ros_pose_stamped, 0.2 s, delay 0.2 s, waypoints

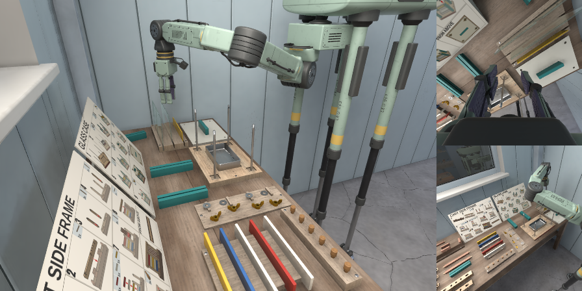R 709 -158 951, -1 0 -100, -59 -81 0, 47. Base. Camera 885 871 1252, -31 -84 -45, -94 35 -1
pose: {position: {x: 0.7095, y: -0.1583, z: 0.9513}, orientation: {x: 0.951, y: -0.308, z: -0.003, w: 0.001}}
gripper: {position: 0.0467}
base: {forward: 0.0000, left: 0.0000, turn_left: 0.000}

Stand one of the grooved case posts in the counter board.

pose: {position: {x: 0.7746, y: -0.2348, z: 0.9475}, orientation: {x: 0.989, y: -0.145, z: 0.003, w: -0.001}}
base: {forward: -0.0006, left: 0.0000, turn_left: 0.000}
